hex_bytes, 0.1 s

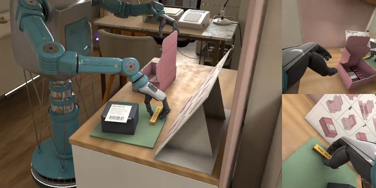R 64 643 1046, 0 100 0, 95 0 -30, 20, tips 16 32 122, 21 65 124, 4 71 124. L 137 483 1560, -20 63 -75, -92 14 37, 41, tips 15 -19 125, 21 -75 126, 5 -74 125. Base. Camera 1486, 0 47 88, 100 -1 0

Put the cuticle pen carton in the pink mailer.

800800800800800800B288008008008008008008007E47FF80080080080080080092D800800800800800800800800800800800800
